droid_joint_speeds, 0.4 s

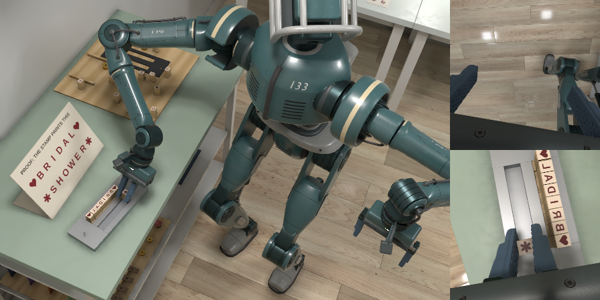R joints 85 54 -117 115 -144 58 76, 480 -244 53, 53 -4 -85, 11 -99 12, 17. L joints -40 84 67 120 100 -115 27, 296 433 302, 0 0 -100, 0 -100 0, 110. Torso joints 379. Base. Camera 1044 499 1456, -50 -35 -79, -63 78 5

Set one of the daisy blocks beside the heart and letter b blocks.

[-0.05, -0.02, 0.00, -0.04, -0.04, -0.02, 0.02, 1.00, 0.00, 0.00, 0.00, 0.00, 0.00, 0.00, 0.00, 0.00, 0.000, 0.000, 0.000, 0.000]
